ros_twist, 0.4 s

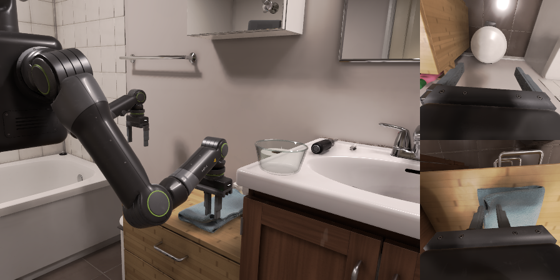R 469 -364 50, 1 0 -100, -3 100 0, 26. L 641 234 156, 0 0 -100, 0 100 0, 110. Camera -243 -932 479, 75 62 -21, 64 -77 3

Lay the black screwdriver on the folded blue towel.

right_twist: {linear: {x: -0.005, y: -0.037, z: 0.193}, angular: {x: -0.01, y: -0.35, z: -0.04}}
right_gripper: {position: 0.039}
left_twist: {linear: {x: 0.000, y: 0.000, z: 0.000}, angular: {x: 0.00, y: 0.00, z: 0.00}}
left_gripper: {position: 0.110}
